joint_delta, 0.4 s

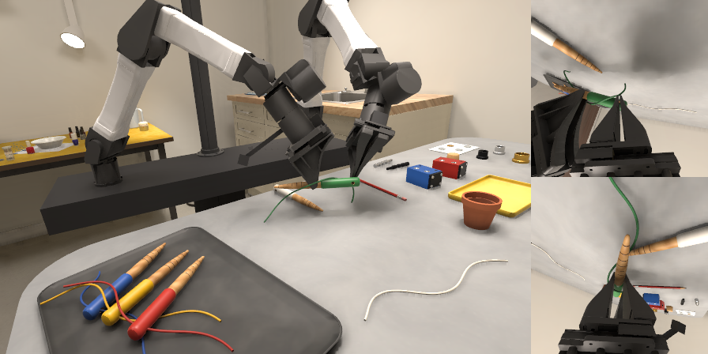R joints 52 36 85 23 93 -10, 396 100 74, 40 42 -81, -84 52 -15, 15. L joints 4 13 121 17 56 -16, 422 189 76, 36 -59 -72, 56 76 -33, 2. Camera 899 -231 312, -86 38 -34, 43 90 -6

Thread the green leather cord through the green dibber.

R495500495506499495495 L500494506502500499499
